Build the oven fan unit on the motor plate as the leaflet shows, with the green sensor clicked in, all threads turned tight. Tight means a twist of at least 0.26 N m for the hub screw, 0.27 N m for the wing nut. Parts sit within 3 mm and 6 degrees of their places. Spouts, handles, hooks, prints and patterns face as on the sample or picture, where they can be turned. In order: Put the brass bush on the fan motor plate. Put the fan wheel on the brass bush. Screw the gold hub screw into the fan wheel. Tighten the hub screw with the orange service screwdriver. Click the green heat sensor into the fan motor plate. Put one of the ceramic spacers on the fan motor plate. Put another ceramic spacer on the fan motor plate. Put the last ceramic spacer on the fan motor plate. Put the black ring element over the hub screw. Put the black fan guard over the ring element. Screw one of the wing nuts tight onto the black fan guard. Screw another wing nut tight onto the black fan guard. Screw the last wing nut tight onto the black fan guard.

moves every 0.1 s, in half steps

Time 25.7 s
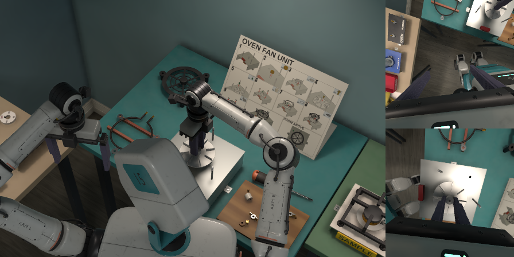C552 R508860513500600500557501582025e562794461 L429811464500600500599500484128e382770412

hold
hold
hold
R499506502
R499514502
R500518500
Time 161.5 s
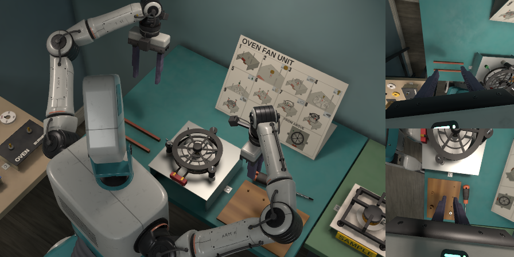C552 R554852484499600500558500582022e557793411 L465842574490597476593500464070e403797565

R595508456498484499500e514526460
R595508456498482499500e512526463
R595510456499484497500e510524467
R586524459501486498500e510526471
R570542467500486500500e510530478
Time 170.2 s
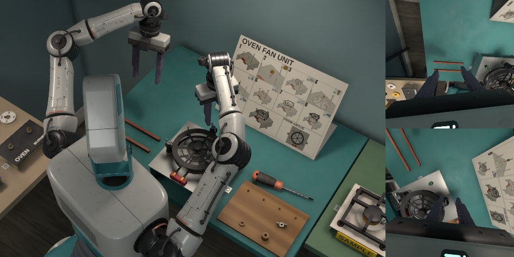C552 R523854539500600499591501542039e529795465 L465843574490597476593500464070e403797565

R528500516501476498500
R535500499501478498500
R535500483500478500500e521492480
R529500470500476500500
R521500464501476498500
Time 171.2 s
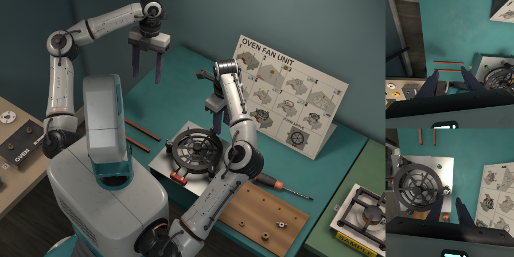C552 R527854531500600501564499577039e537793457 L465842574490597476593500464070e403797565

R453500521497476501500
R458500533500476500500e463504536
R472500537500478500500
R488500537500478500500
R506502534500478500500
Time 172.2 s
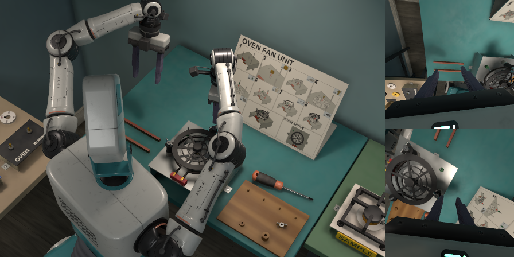C552 R526854542500600500524500597039e528799468 L464842574490597476593500464070e403797565

R519500472500476500500
R502500469500476500500e530484469
R483500469500478500500e523482472
R468500472498478499500e514486480
R453500485500476500500e502490492
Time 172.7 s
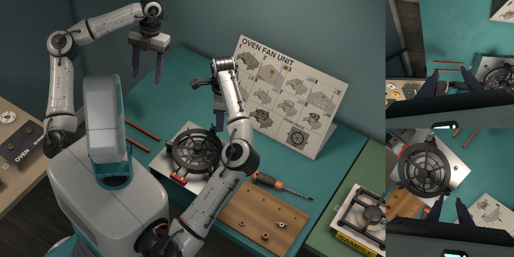C552 R525854534501600500501500600039e536796460 L465842574490597476593500464070e403797565

R447500495499476502500
R450500506499478502500
R460500516500478500500
R475500527500476500500
R490500533499476502500
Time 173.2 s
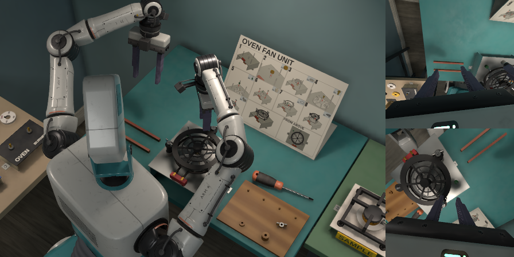C552 R514854536501600500478500598039e531796464 L465842574490597476593500464070e403797565

R509502533500478500500
R525502528500478500500
R536500518502478501500
R542500508501478498500
R537500496501476498500
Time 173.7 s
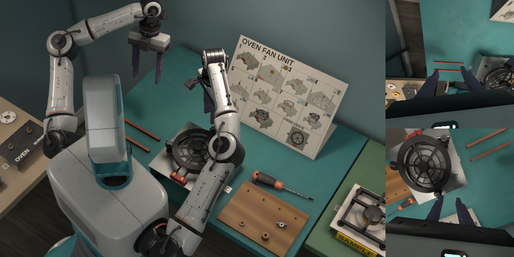C552 R520854542500600500458500591039e527801469 L465842574490597476593500464070e403797565

R528500484500476500500e522492482
R515500470500478500500
R500500461500478500500
R480500458500476500500
R466500462500476500500
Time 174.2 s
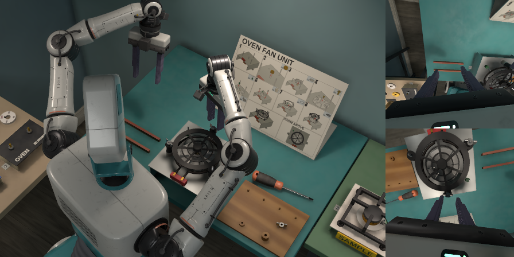C552 R522854535500600501438500579039e536798461 L465842574490597476593500464070e403797565

R460500470499478502500
R457498482497478501500
R460500498498476499500
R465500512500476500500e479496516
R479500525499478502500
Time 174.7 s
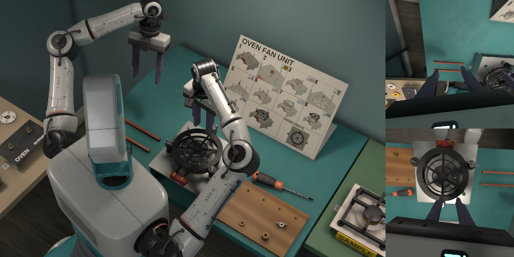C552 R512854531501600500422500563039e535797461 L465842574490597476593500464070e403797565

R493500535499478502500
R510502538500478500500
R523502536502476501500
R532500525502476501500
R533500510500478500500
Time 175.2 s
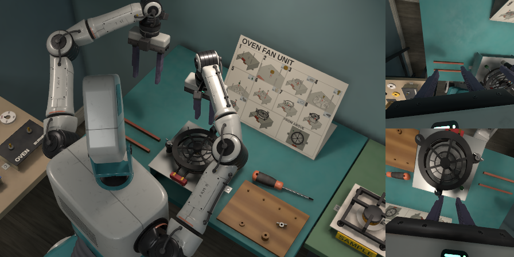C552 R515854540500600500410500544039e529801468 L465842574490597476593500464070e403797565

R530500492501478498500
R524500475501476498500
R511500458500476500500e542490464
R498500451500478500500e540486458
R505500468
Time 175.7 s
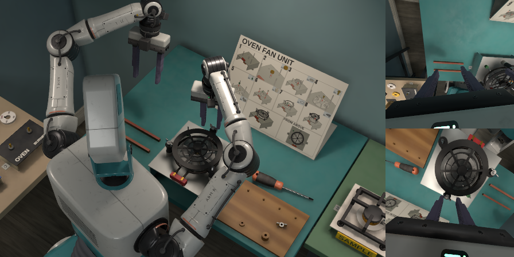C552 R519854533500600501403500523039e538800461 L465843574490597476593500464070e403797565

R514500492
R512500503
hold
R500500500
hold
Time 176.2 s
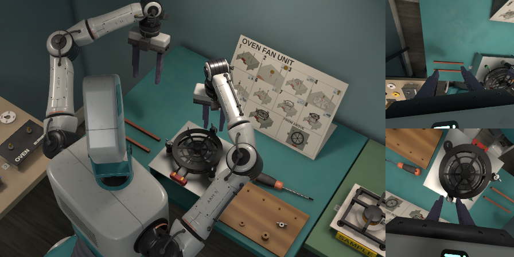C552 R521854532500600500402500522039e539800460 L465842574490597476593500464070e403797565

R500500500500498500461
R500500500
R500500500500500500500
hold
hold
hold
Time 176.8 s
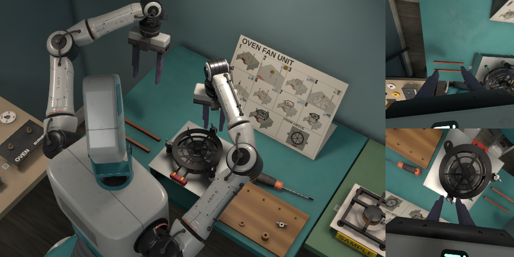C552 R521854532500600500402500521029e539800460 L465842574490597476593500464070e403797565

hold
hold
R502500501500506500500
R502500501500540500500
R502500501500578500500e497488498
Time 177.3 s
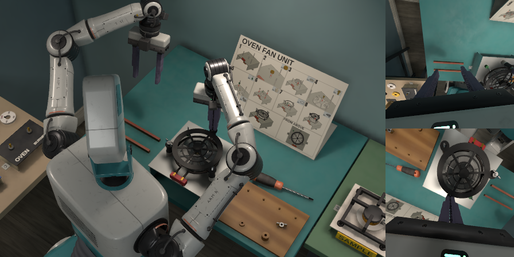C552 R521854532500600500406500534003e539800460 L464842574490597476593500464070e403797565

R502500501500594500500
R502500501500596500500
R502500501500594500500e492486498
R502500501500596500500
R502500501500598500500e490484497
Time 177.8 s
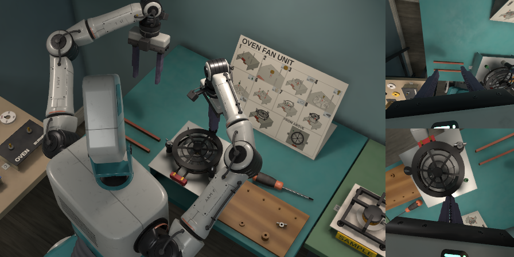C552 R521854532500600500467500594003e537796459 L464843574490597476593500464070e403797565

R502500501500598500500
R502500501498600499500
R502500501498594499500e489484498
R502500501500560500500
R502500501501526498500
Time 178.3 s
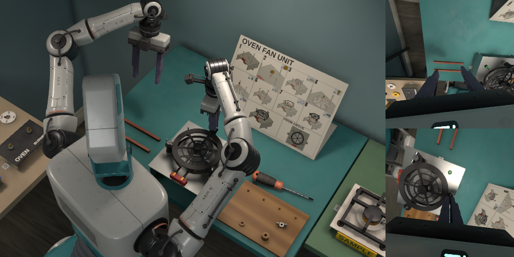C552 R521854532500600500541500591004e535793458 L464842574490597476593500464070e403797565

hold
hold
R502500501500508500518
hold
hold
R500500500
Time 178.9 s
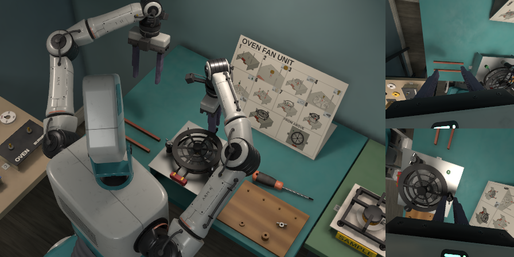C552 R522854532500600500544500590022e535793458 L465842574490597476593500464070e403797565

hold
hold
hold
R503472495
R508448486500498500500
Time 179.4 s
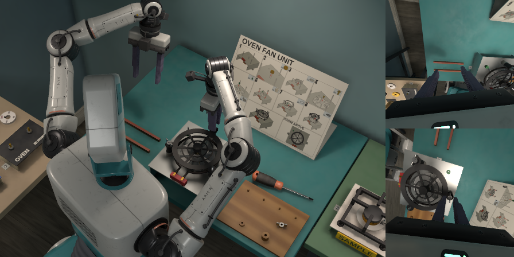C552 R522850531500600500545500589022e535792458 L465842574490597476593500464070e403797565

R528466459500496500500
R551500432500492500500e551488432
R562522420500490500500e560496419
R561532418498490499500e560508419
R560536419498490499500e556516419
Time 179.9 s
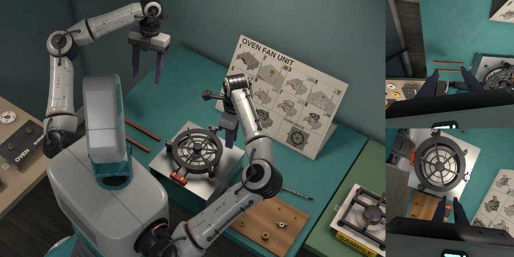C552 R536853512501600500538499593022e548790440 L465842574490597476593500464070e403797565

R560538419499490502500e550520418
R560538419499492502500e543522418
R560538419498492499500e535526419
R559536418498490499500e528526419
R560536419497490501500
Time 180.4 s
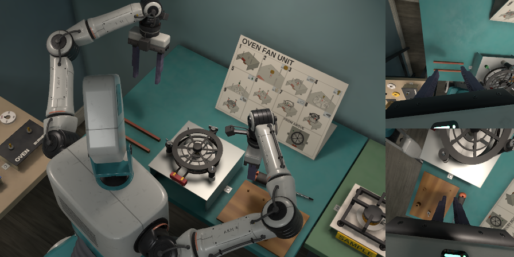C552 R553863489500600501529499596022e559797416 L465843574490597476593500464070e403797565

R560536419500490500500
R560538419500492500500
R560536419498492499500e506532425
R558536423498490499500e500528428
R553534429498492499500
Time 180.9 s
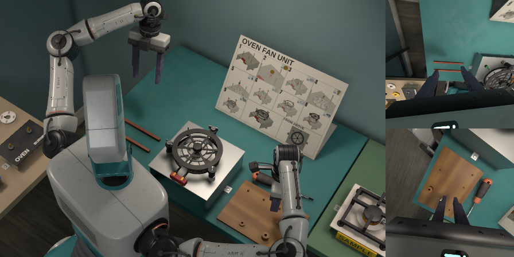C552 R570874467500600501521499598022e562807394 L465842574490597476593500464070e403797565

R544534440498494499500
R527532465500496500500
R510526487
R502516497498500499500
hold
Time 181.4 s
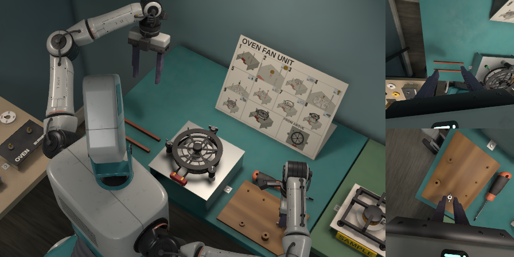C552 R575880460500600500518500598022e562812386 L465842574490597476593500464070e403797565

hold
hold
R500514500500500500493
R499528502
R500528500
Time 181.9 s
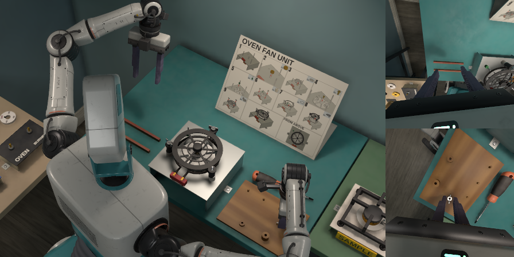C552 R575884460500600500518500598021e562814386 L465842574490597476593500464070e403797565

R500518500
R500510500
hold
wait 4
R500500500500500500485
hold
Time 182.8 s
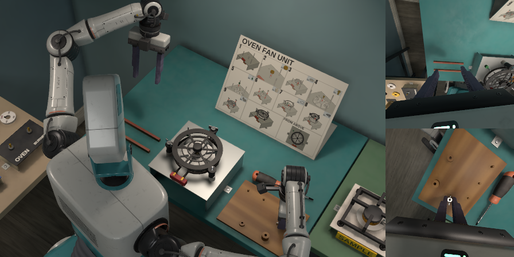C552 R575886460500600500518500598015e563814386 L465842574490597476593500464070e403797565

hold
hold
hold
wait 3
R485486510500520500500e499486509
R467472520500542500500e499476518
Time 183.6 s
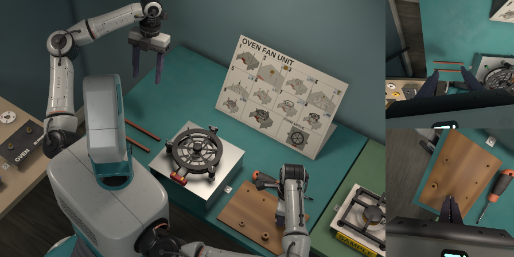C552 R572884462500600500529500596003e562813387 L465842574490597476593500464070e403797565

R453460529500556500500e499474525
R447456532499566502500e497468529
R444452533499572502500e495462532
R443452532500572500500e493460533
R443452534500572500500
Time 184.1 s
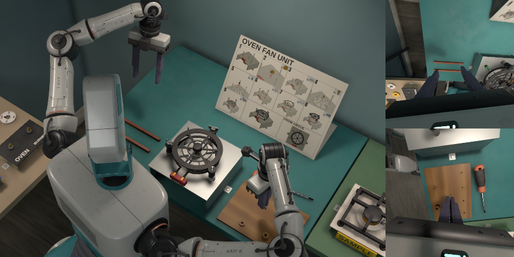C552 R557871471501600500581500559003e561804395 L465842574490597476593500464070e403797565

R443452534502572501500
R444454533501572503500
R444454533501572503500e481454537
R443452534500574500500e474446538
R443452534500574500500e471448539
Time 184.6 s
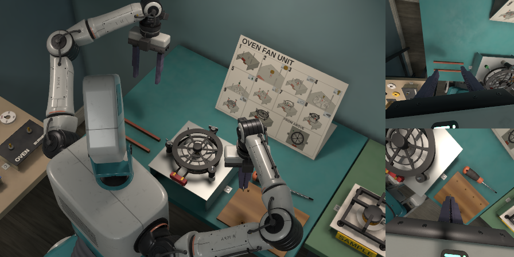C552 R542858480501600500600499493003e556791405 L465842574490597476593500464070e403797565

R443452534500572500500e469452538
R446452534502572501500e465454537
R444452533502572501500e459452534
R444454533501572503500e455454534
R447464532499568502500e455458534
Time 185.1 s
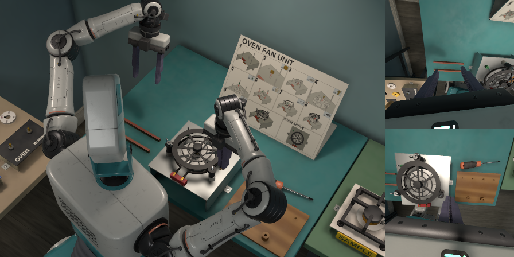C552 R526845489500600500573500431003e546777416 L464843574490597476593500464070e403797565

R451478529500562500500e459466532
R467508520502542501500e476482521
R485536510502522501500
R496538502
R500526500
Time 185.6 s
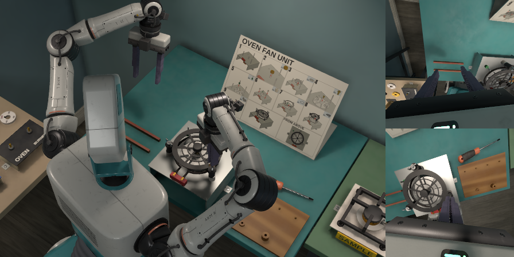C552 R520849493500600500551500414003e540773421 L465842574490597476593500464070e403797565

R500512500
hold
hold
R501504498
R501510498
R502510501
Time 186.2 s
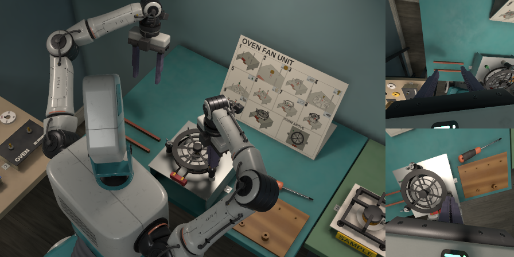C552 R520851493500600500551500414003e541774421 L465842574490597476593500464070e403797565

R502508501
R500504500
hold
hold
R500506500
R500512500
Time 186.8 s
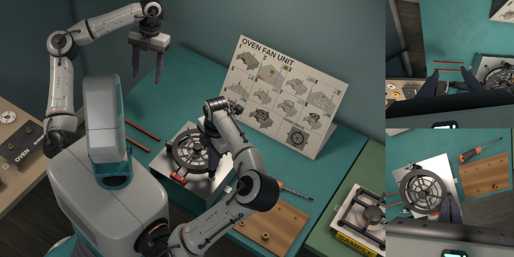C552 R520853493500600500551500414003e542775422 L465842574490597476593500464070e403797565

R500510500
hold
hold
R502504501500546500500
R502504501500582500500e488490500
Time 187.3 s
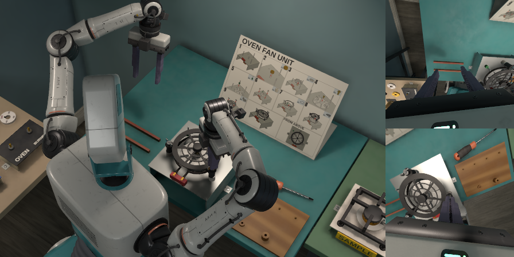C552 R520854493500600500531500405003e541774422 L464842574490597476593500464070e403797565

R502502501500560500500
R502500501500522500536
hold
hold
hold
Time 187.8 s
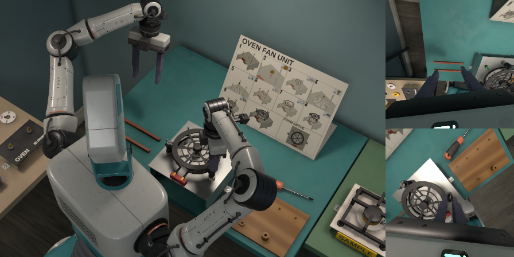C552 R520854493500600500513500401027e540773422 L465842574490597476593500464070e403797565

R500500500
hold
hold
hold
R523500492500488500500
R543500486500478500500
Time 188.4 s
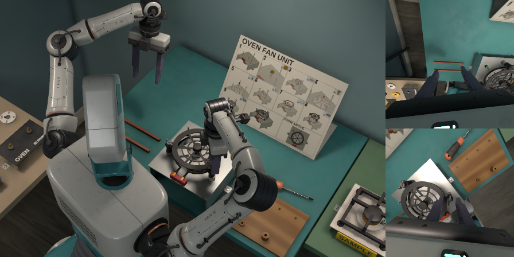C552 R522854492500600500517500401039e541774421 L464842574490597476593500464070e403797565

R540500479500476500500
R527500474500474500500
R508500470500474500500
R492500465498474499500
R476500470498474499500
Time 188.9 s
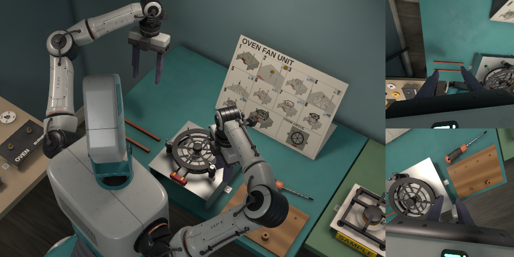C552 R527854485500600500541500409039e547778413 L465842574490597476593500464070e403797565

R465500480500474500500
R461500491500474500500
R465500505500476500500e491492516
R475500520499476502500
R486500531499474502500
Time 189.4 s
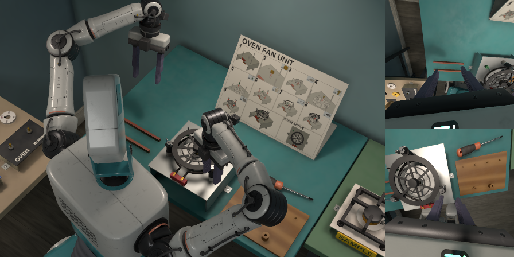C552 R519854484500600500562500421039e546777415 L465842574490597476593500464070e403797565

R504500541499474502500
R521502544500474500500
R534502541501474498500
R542500531500476500500
R542500515502476501500e511514502
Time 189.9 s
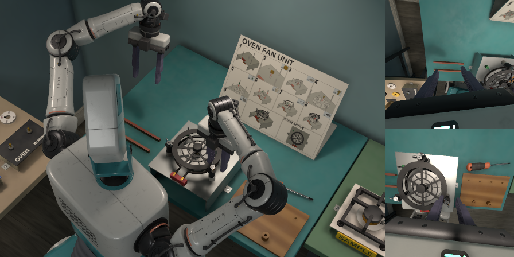C552 R525854495500600499579500439039e548782424 L465842574490597476593500464070e403797565

R538500499503474499500
R528500484501474498500
R517500471500474500500
R500500461500474500500
R486500460499476497500
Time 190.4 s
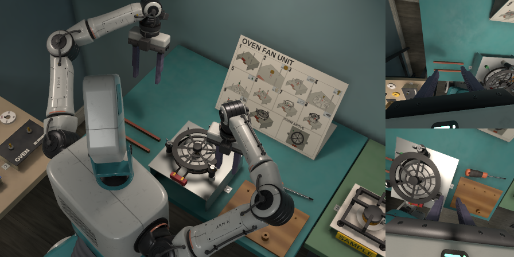C552 R530854490499600500592501461039e552785417 L465842574490597476593500464070e403797565

R475500467498476499500
R469500482500474500500
R468502500499474502500e494494510
R469500517499474502500
R477500535500474500500
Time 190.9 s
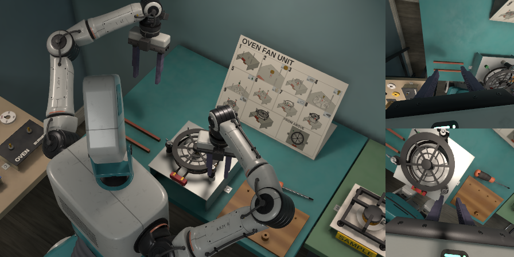C552 R523854487500600500599500485039e551784417 L465842574490597476593500464070e403797565

R486500548500476500500
R500500553500476500500
R512500551500474500500
R522502538502474501500
R530502524502476501500
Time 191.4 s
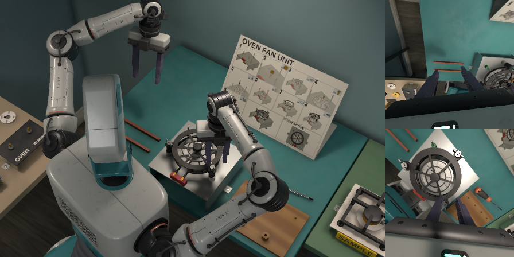C552 R524854499500600499600500510039e550787429 L464842574490597476593500464070e403797565

R533500503501476498500e508508493
R531500486501474498500e512506479
R524500470500474500500e516508468
R516500461500474500500
R502500460500474500500
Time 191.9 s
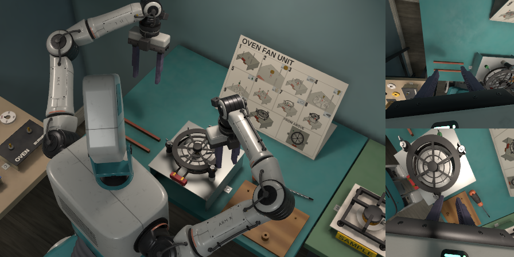C552 R530854496500600500595500531039e554790423 L465842574490597476593500464070e403797565

R489500466500474500500
R475500479498476499500
R465500493498476499500
R459500511499474502500
R461500528499474502500e487494539
